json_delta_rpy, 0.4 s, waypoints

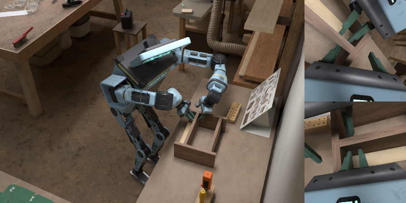R 407 59 870, 64 22 -73, 32 -95 -1, 20. L 418 109 892, -44 -4 -90, -68 66 31, 86. Base. Camera 1157 -1118 2312, -50 54 -68, 76 65 -5

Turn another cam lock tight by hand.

{"right": {"position": {"x": 10.1, "y": 0.1, "z": 2.5}, "rotation": {"roll": 0.9, "pitch": -2.8, "yaw": -0.5}}, "left": {"position": {"x": -5.4, "y": -1.6, "z": -3.2}, "rotation": {"roll": -0.7, "pitch": 4.5, "yaw": -4.5}, "grip": 0.76}, "base": {"forward": 0.1, "left": -0.1, "turn_left": 0.0}}
